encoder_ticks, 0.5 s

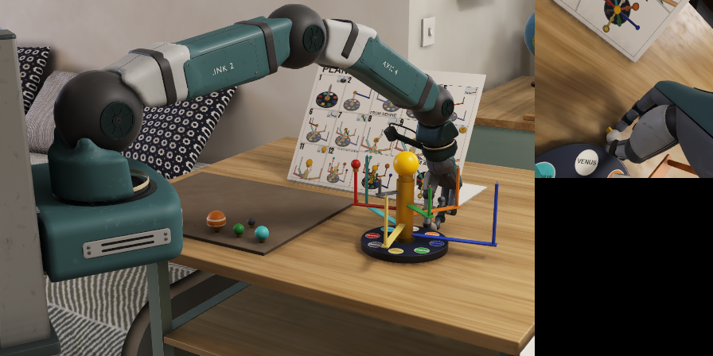R joints -12 72 50 43 -5, 724 159 842, -35 -13 -93, 89 27 -37, 9, tips 15 28 125, 15 61 126, 6 44 75. Torso joints 677. Base. Camera -169 -1032 1372, 40 87 -29, 91 -42 -3
1906,2864,2615,2541,1991,9,15,28,125,15,61,126,6,44,75,677,0,0,2048

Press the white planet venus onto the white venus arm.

1906,2866,2614,2540,1991,0,16,38,123,17,53,124,6,44,73,677,0,0,2048
